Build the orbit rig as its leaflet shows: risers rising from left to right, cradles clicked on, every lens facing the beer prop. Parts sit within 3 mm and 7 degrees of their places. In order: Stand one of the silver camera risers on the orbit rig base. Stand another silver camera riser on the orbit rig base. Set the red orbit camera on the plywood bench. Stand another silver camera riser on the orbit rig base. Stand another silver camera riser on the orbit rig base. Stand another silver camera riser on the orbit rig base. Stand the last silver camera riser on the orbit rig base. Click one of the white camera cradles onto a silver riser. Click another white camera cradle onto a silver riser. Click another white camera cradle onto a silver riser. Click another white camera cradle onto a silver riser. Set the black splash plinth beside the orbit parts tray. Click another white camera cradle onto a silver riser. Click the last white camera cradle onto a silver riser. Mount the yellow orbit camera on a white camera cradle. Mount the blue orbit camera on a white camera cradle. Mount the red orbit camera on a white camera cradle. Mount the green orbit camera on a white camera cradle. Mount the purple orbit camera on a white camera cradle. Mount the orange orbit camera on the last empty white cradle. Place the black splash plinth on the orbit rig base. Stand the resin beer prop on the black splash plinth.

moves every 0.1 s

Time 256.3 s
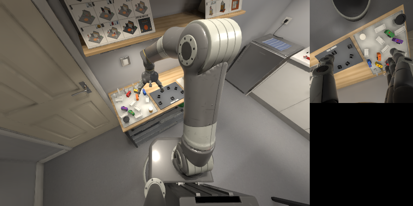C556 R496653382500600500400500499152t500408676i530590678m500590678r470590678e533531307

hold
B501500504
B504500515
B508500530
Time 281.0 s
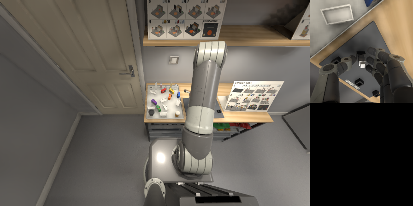C556 R594708386511599507560488579030t500472676i530525678m500525678r470525678e554557337

R500487499
R500492499
hold
hold
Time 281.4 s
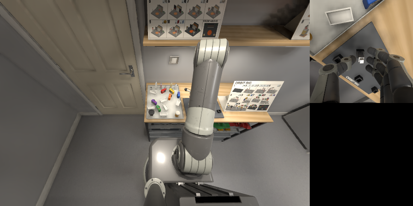C556 R594704386511599507560488579030t500472676i530525678m500525678r470525678e554554336

R500500500
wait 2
Rt500497502i500506502m500504501r500506502
Rt500481506i500523504m500519505r500523504
Rt500458506i500556502m500541505r500556502
Rt500443500i500583485m500551501r500583485
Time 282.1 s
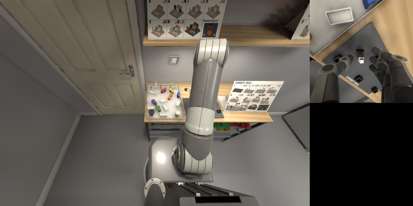C556 R594704386511599507560488579061t500458681i530547683m500542683r470547683e554554336

Rt500450495i500569481m500547495r500569481
Rt500469494i500540482m500530494
Rt500485495i500516490r500516489
Rt500493497i500512491r500511492
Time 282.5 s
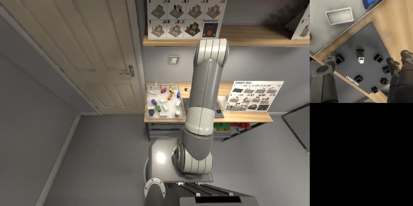C556 R594704386511599507560488579152t500411678i530614665m500588679r470615665e554554336

hold
R498496503500502500500t500497499i500507494r500506496
R494490510499506500500m500501500r500504497
R488487520499516500500r500502498
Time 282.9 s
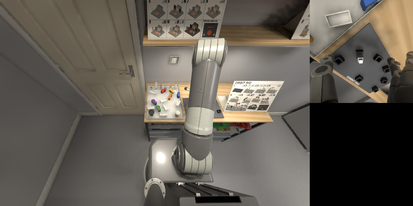C556 R592702388511599506564488576152t500407676i530624657m500590678r470624658e551554336

R484488530499527499500
R481490535498535500500t500509500m500491500
R481492534498539500500t500512500m500488500
R484494531498540500500t500512500m500489500
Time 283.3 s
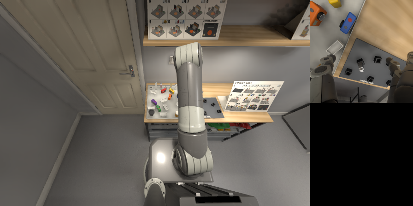C556 R585697402512599498593490535145t500414677i530625657m500583679r470624657e535563342

R485495529499541501500t500509499m500490499
R486496528499541501500t500508500m500489500
R486496527499540501500t500507500m500489500
R486496527499540501500t500507500m500489500
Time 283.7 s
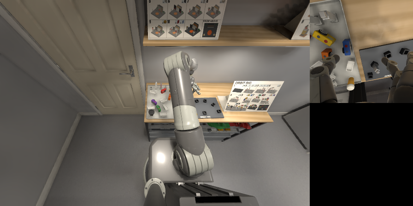C556 R578695415506599489596491472122t500424676i530625657m500570678r470625657e529576349

R487496526500540502500t500507500m500489500
R487496526500540502500t500507500m500489500
R487495527500541502500t500507500m500488500
R486495529501541502500t500508500m500488500
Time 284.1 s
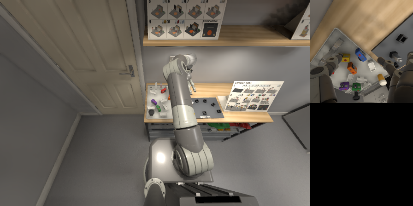C556 R571693427497599487560492421102t500431676i530625657m500557678r470625657e530588354

R484496531502540502500t500509500m500488500
R484499531502535502500t500509500m500488500
R485503529501528502500t500509500m500488500
R488508523501519501500t500509500m500488500
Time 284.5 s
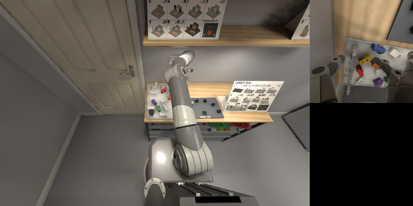C556 R564692440489599492510494401079t500441676i530625657m500543678r470625657e534599357

R493511514501510501500t500510500m500488500
R497509506501504501500t500509500m500488500
R500504502t500511500m500494500
Rt500511500m500495500
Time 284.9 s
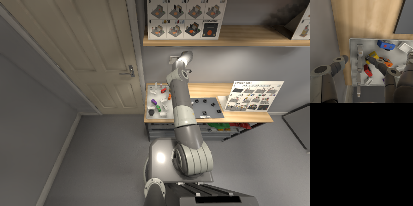C556 R562696444488599494501494400056t500451677i530625657m500530678r470625657e537604358

Rt500512500m500497500
Rt500512500
Rt500513499
Rt500504499i500499501m500495499r500499501
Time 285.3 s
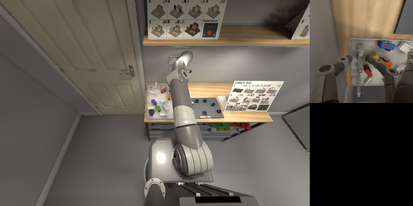C556 R562696444487599494501494400040t500464677i530625657m500527678r470625657e536604358

Rt500508497i500495505m500486495r500495505
Rt500502499i500500501m500499499r500500501
R501504500t500507499i500497502m500495499r500497502
R501511500t500498501i500502498m500507502r500502498
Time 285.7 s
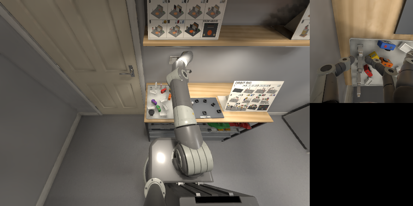C556 R562696444487599494501494400029t500469675i530623659m500521676r470622659e537604358

R501516501t500502500i500500499m500499500r500501499
R500517501t500500501m500506502r500503497
R500515500r500505496
R500511500i500503497m500505501
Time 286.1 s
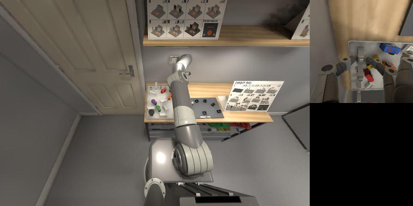C556 R562704444487599494501494400031t500470675i530618663m500525678r470620661e538609359

R500507500i500503497
R500505499i500503497r500504496
hold
Ri500505496
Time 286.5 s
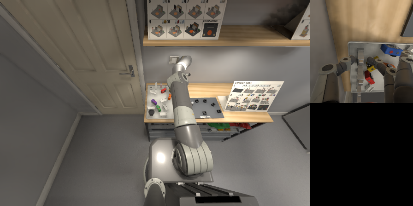C556 R562706444487599494501494400033t500470676i530615665m500527678r470622659e538610359

Ri500506495r500504496
Rt500508500i500509492m500492500r500503497
Rt500512500m500488500
Rt500508500m500492500
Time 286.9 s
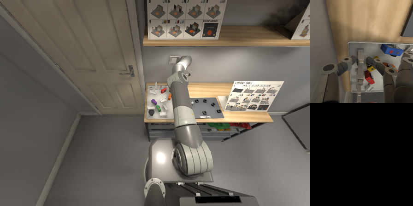C556 R562706444487599494501494400023t500475676i530620661m500522678r470621660e538610359

Rt500506498i500504497m500491497r500503498
Rt500513495i500500499m500481492r500499500
Rt500520492i500496503m500471486r500495504
R500498500t500520492i500492506r500492506
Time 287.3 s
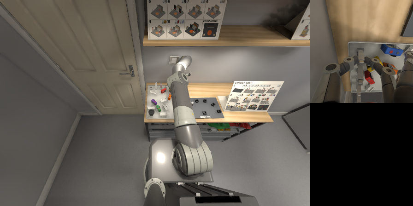C556 R562706444487599494501494400012t500481675i530620661m500516677r470620661e538610359

R500494500i500492506m500472487r500492506
R500490500t500518492i500492506r500492506e494497498
R500486500t500517493i500492505m500473488r500492505e495494498
R500485500i500492505m500474488r500492505
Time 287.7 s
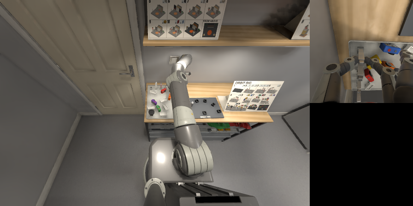C556 R562702444488599495501495400012t500481675i530610668m500516677r470610668e537608359

R501488500i500492505r500492505
R501493500t500516493i500492505m500475488r500492505
R500497500i500492504m500476489r500492504
Rr500495502
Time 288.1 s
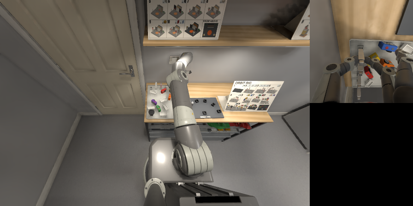C556 R562698444487599494501494400012t500481675i530601674m500516677r470601674e537606358

Rt500515494r500497501
Ri500496502r500497501
Rr500497501
hold
hold
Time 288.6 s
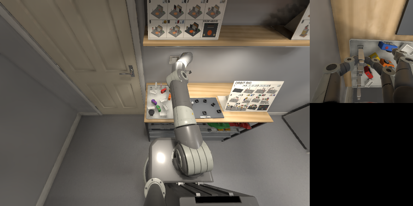C556 R562698444487599494501494400012t500481675i530595676m500516677r470595676e537606358

R507494493
R516489485500499500500
R527488475500496500500
R536491466500494500500
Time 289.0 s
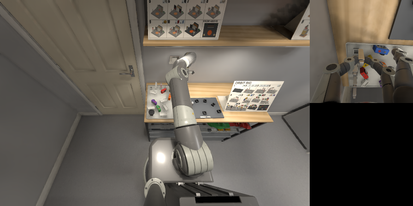C556 R569695438488599494504495400012t500481675i530594677m500516677r470595676e535599357

R541493462500492500500
R542495460499490500500
R543496460499490500500
R543496460499490500500
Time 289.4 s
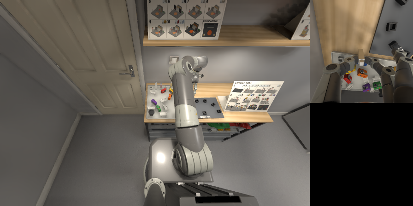C556 R588693420488599493518495402012t500481675i530594677m500516677r470595676e538587354

R543497460498490500500
R542500461498492500500
R537504466499494500500
R530507473499496500500
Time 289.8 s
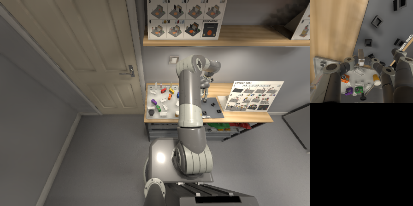C556 R606693404489599491530494405012t500481675i530594677m500516677r470595676e546581352

R519510482499498499500
R510511491
R504507497
R501502499500500500500
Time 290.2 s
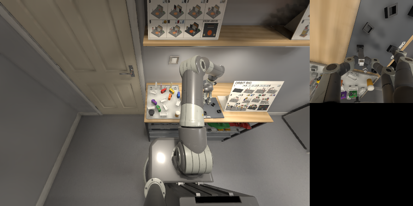C556 R612697398489599490532494405012t500481675i530594677m500516677r470595676e550582353

hold
hold
hold
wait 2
R500501500
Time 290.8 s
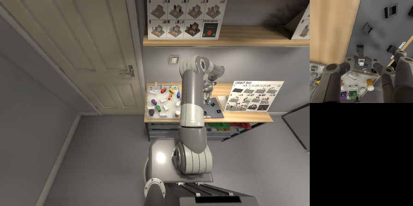C556 R612697398489599490532494406012t500481675i530594677m500516677r470595676e550582353

R500503501
R500503501
R499503500
R499504500
